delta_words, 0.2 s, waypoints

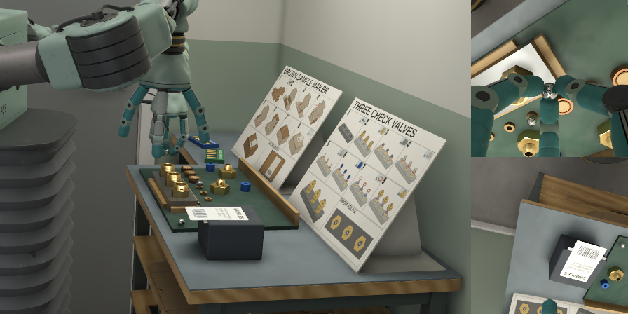R -103 316 1316, 0 100 0, 0 0 100, 142, tips 0 -82 147, 71 41 147, -71 41 147. L -135 484 1900, 0 100 0, -25 0 97, 11, tips 0 14 147, 12 -7 146, -11 -7 146. Base. Camera 572, 2 25 97, 100 -7 0

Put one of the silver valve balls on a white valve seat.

R right 0 tipaway 0 L right 7 down 11 near 42 ccw 1 close 11t500493497i493504496m508505495 B500500500
